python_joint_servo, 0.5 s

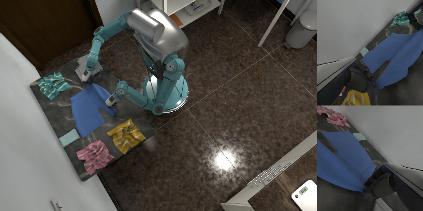R joints 63 32 -52 104 33 -86 48, 583 -155 826, -5 0 -100, 100 6 -5, 1, tips 17 37 125, 22 52 126, 9 53 126. L joints 54 20 -35 115 24 -106 39, 540 132 876, -4 0 -100, -100 8 4, 0, tips 16 -38 125, 21 -52 126, 5 -50 124. Torso joints 209. Base. Camera 605 839 2409, -19 -32 -93, -81 58 -3
right.servo_j([1.097, 0.560, -0.911, 1.809, 0.581, -1.509, 0.842])
right.gripper.move(0.001)
right.move_thumb(0.017, 0.037, 0.125)
right.move_index(0.022, 0.052, 0.126)
right.move_middle(0.009, 0.053, 0.126)
left.servo_j([0.944, 0.353, -0.611, 2.012, 0.415, -1.855, 0.676])
left.gripper.move(0.000)
left.move_thumb(0.016, -0.038, 0.125)
left.move_index(0.021, -0.052, 0.126)
left.move_middle(0.005, -0.050, 0.124)
torso.move(0.209)
base.move(0.000, 0.000, 0.000)

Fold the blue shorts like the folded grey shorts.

right.servo_j([1.123, 0.538, -0.905, 1.769, 0.621, -1.536, 0.822])
right.gripper.move(0.000)
right.move_thumb(0.021, 0.077, 0.104)
right.move_index(0.018, 0.027, 0.113)
right.move_middle(0.005, 0.040, 0.119)
left.servo_j([1.071, 0.303, -0.586, 1.814, 0.465, -1.842, 0.605])
left.move_thumb(0.020, -0.078, 0.104)
left.move_index(0.018, -0.025, 0.112)
left.move_middle(0.005, -0.039, 0.118)
